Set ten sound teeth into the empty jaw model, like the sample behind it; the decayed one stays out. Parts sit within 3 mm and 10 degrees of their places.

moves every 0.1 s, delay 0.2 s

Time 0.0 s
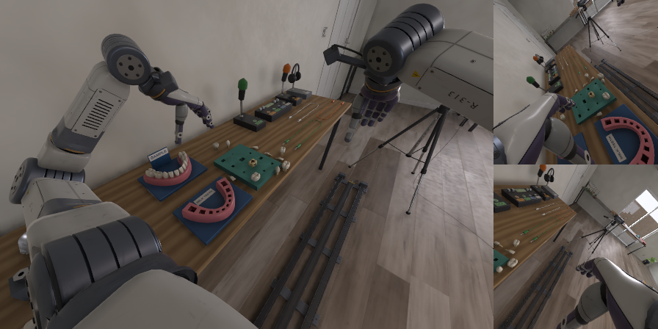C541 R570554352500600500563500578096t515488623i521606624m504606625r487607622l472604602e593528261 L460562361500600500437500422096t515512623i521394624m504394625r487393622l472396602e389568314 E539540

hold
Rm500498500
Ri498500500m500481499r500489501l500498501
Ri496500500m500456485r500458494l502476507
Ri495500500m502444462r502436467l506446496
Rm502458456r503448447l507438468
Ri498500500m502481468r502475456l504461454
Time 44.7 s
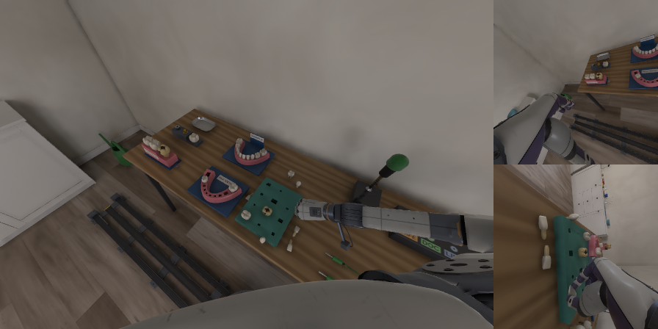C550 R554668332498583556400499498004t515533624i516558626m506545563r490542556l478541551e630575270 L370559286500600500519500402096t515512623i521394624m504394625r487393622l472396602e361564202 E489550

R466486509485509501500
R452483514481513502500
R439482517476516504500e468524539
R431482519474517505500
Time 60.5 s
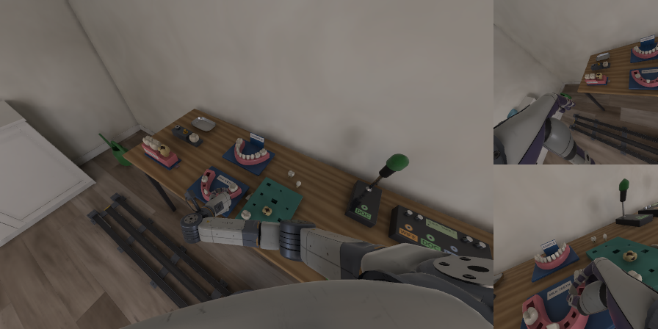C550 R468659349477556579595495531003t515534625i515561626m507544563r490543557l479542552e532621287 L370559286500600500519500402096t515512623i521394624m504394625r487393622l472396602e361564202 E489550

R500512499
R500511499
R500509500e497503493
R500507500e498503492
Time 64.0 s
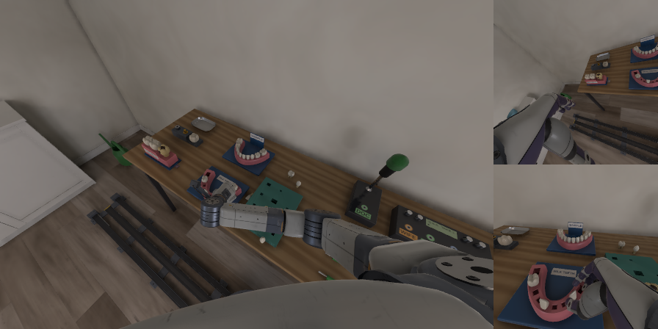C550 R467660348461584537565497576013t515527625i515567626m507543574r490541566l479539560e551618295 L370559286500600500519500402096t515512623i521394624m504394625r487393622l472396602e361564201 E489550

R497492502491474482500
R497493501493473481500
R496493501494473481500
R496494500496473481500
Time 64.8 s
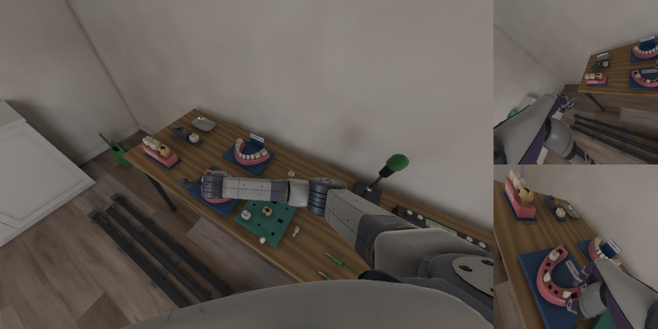C550 R466655348495600501499499600013t515527625i515567626m507543574r490541566l479539560e552603311 L370559286500600500519500402096t515512623i521394624m504394625r487393622l472396602e361564201 E489550

R498500499501490493500
R499499499501495497500
hold
hold
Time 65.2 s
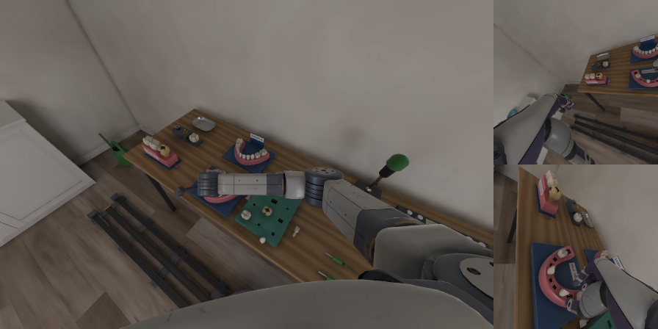C550 R466654347512599503476500597013t515527625i515567626m507543574r490541566l479539560e550598315 L370559286500600500519500402096t515512623i521394624m504394625r487393622l472396602e361564201 E489550

R500501500
hold
R500500500500500499500
hold
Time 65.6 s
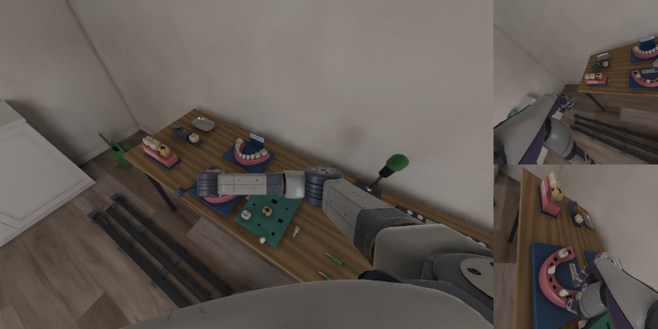C550 R466654347513599503475500597013t515527625i515567626m507543574r490541566l479539560e550598315 L370559286500600500519500402096t515512623i521394624m504394625r487393622l472396602e361564202 E489550

hold
hold
R500510504500499500500
R501519508501498499500
R502527508
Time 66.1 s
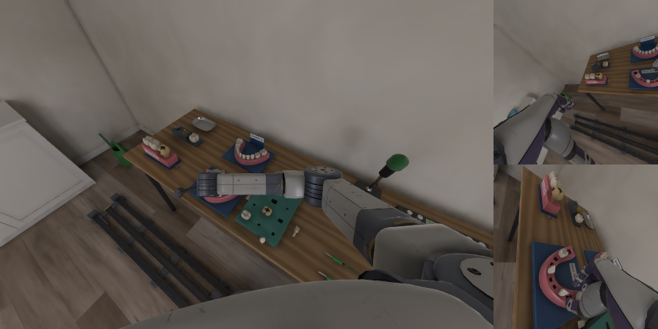C550 R466654347514599503475500597013t515527625i515567626m507543574r490541566l479539560e549598315 L370559286500600500519500402096t515512623i521394624m504394625r487393622l472396602e361564202 E489550

R502527505501499499500e497506496
R502523502
R501517501
R500509500
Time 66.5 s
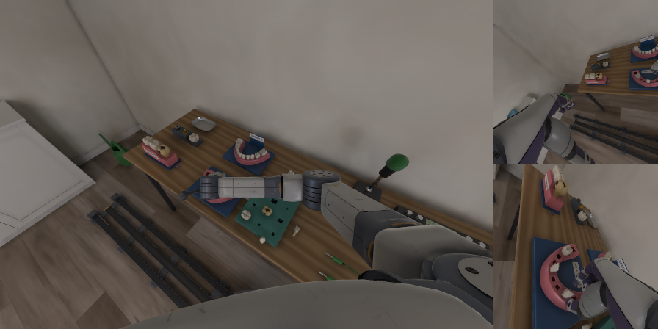C550 R466662350515599504473500596013t515527625i515567626m507543574r490541566l479539560e548600313 L370559286500600500519500402096t515512623i521394624m504394625r487393622l472396602e361564201 E489550

hold
hold
Rt500506500i500495500
hold
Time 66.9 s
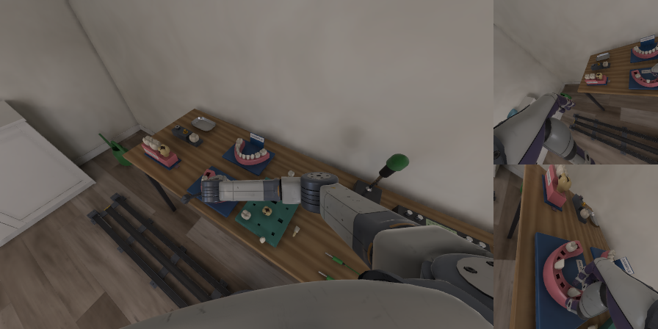C550 R467667350515599505473500596013t515527625i515567626m507543574r490541566l479539560e548601312 L370559286500600500519500402096t515512623i521394624m504394625r487393622l472396602e361564202 E489550

Rt500506500i500494500
Rt500506500i501494500
Rt500505500i501494500
Rt500502499i500498499
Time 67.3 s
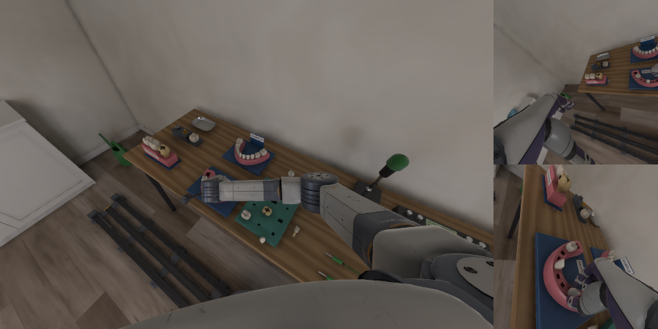C550 R467667350515599505473500596005t515533625i515562626m507543574r490541566l479539560e548601312 L370559286500600500519500402096t515512623i521394624m504394625r487393622l472396602e361564202 E489550

Rt501507497i501493497r500500499l500500499
Rt501513495i502488495m500500497r500500497l501500497
Rt502517494i503484494
Rm500500497r500500497
Rt501515495m500500497r500500497l501500497
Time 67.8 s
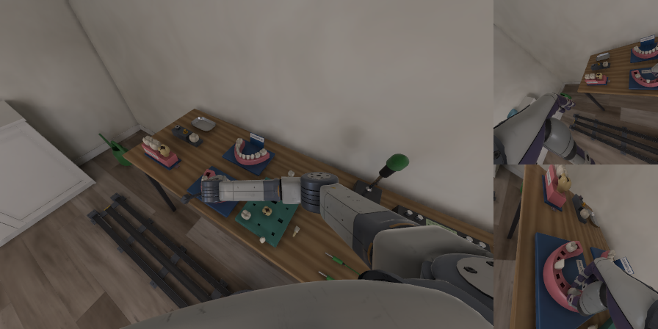C550 R467667350515599505473500596002t515535624i516559625m507544573r490541565l479539559e548601312 L370559286500600500519500402096t515512623i521394624m504394625r487393622l472396602e361564202 E489550

Rm500500497
Rm500500497r500500497
Rt502515495i502486495m500500497r500500497l500500498
R500497500
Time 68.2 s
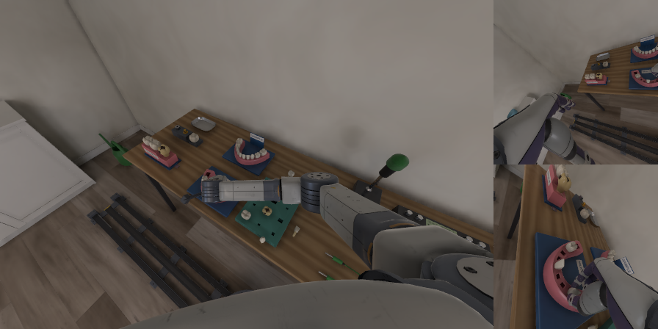C550 R467667350515599505473500596001t515535624i516559625m507544569r490540561l479539555e548601312 L370559286500600500519500402096t515512623i521394624m504394625r487393622l472396602e361564202 E489550

R500491500m500500497r500501497l500501498
R500485501500498500500
R499480501500493500500m500500497l500501499
R497480501500485500500
